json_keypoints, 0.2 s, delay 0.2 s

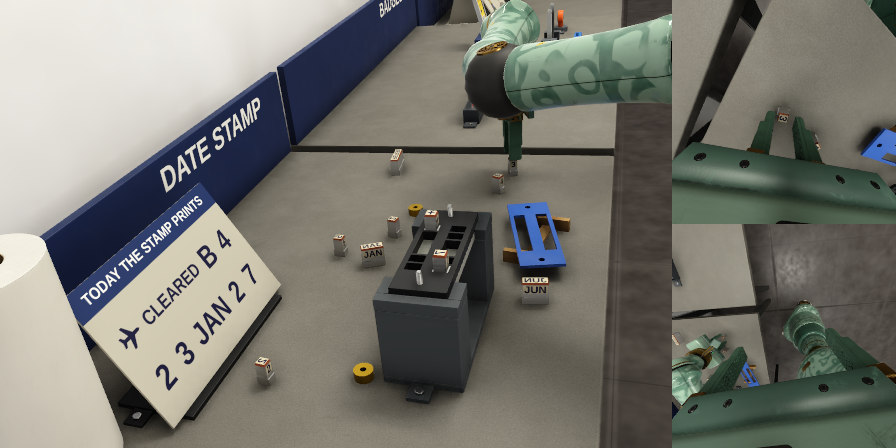R 388 -182 363, 0 -1 -100, -71 -71 1, 110. L 543 85 49, 0 0 -100, -85 53 0, 26. Base. Camera -256 892 535, 78 -42 -47, -54 -83 -14
{"right": {"points": [388.1, -180.6, 483.2, 433.8, -135.5, 362.7, 342.0, -227.6, 363.6]}, "left": {"points": [543.0, 84.7, 169.2, 522.9, 97.4, 49.3, 562.2, 72.9, 49.1]}, "base": [0.0, 0.0, 0.000]}

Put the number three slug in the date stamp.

{"right": {"points": [388.3, -180.6, 483.1, 434.0, -135.5, 362.7, 342.2, -227.6, 363.5]}, "left": {"points": [543.5, 84.0, 154.5, 523.6, 96.5, 34.6, 562.8, 72.1, 34.4]}, "base": [0.1, 0.0, 0.000]}
